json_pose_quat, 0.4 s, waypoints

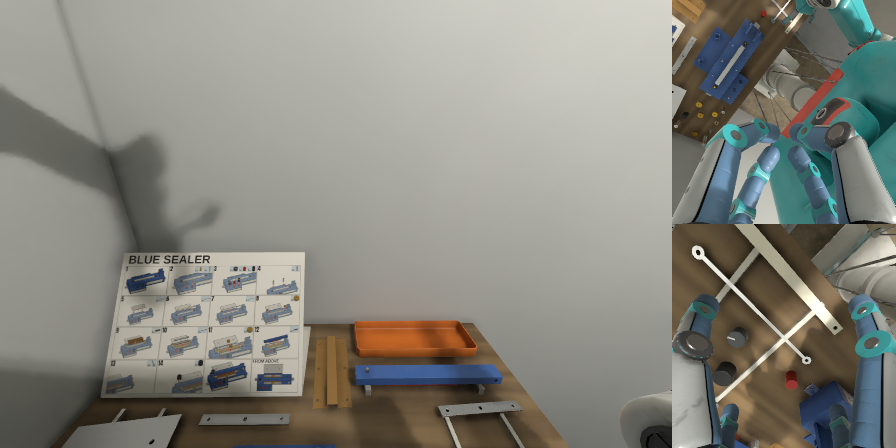R 242 -233 121, 0 -1 -100, 0 100 -1, 126, tips 0 -73 123, 72 0 123, 0 72 123, -72 0 123. L 264 39 611, -23 -17 -96, -4 -98 19, 16, tips 0 15 122, 14 0 123, 0 -15 123, -14 0 123. Base. Head 0 20. Camera 169 0 504, 94 0 -34, 0 -100 0
{"right": {"position": [0.242, -0.233, 0.121], "rotation": [0.001, 0.000, -1.000, 0.005], "gripper": 0.126, "thumb": [0.000, -0.073, 0.123], "index": [0.072, 0.000, 0.123], "middle": [0.000, 0.072, 0.123], "ring": [-0.072, 0.000, 0.123]}, "left": {"position": [0.264, 0.039, 0.611], "rotation": [0.092, 0.989, -0.032, -0.113], "gripper": 0.016, "thumb": [0.000, 0.015, 0.122], "index": [0.014, 0.000, 0.123], "middle": [0.000, -0.015, 0.123], "ring": [-0.014, 0.000, 0.123]}, "base": [0.000, 0.000, 0.000], "head": [-0.001, 0.341]}

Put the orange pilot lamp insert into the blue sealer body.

{"left": {"position": [0.242, 0.008, 0.600], "rotation": [0.224, 0.942, -0.049, -0.247], "gripper": 0.019, "thumb": [0.000, 0.016, 0.123], "index": [0.016, 0.000, 0.123], "middle": [0.000, -0.016, 0.123], "ring": [-0.016, 0.000, 0.123]}}
